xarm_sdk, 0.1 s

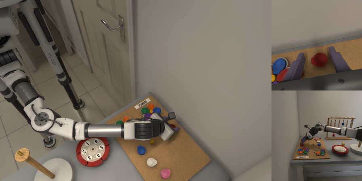R 712 584 45, -18 72 -67, 97 24 0, 55. Base. Camera 1039 288 867, -55 21 -81, 38 92 -2
arm.set_servo_cartesian([712.1, 583.6, 45.5, 179.8, -48.3, 104.2])
arm.set_gripper_position(427)
base.move(0.0, 0.0, 0.0)

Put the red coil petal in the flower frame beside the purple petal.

arm.set_servo_cartesian([712.2, 583.6, 35.5, 179.8, -48.3, 105.0])
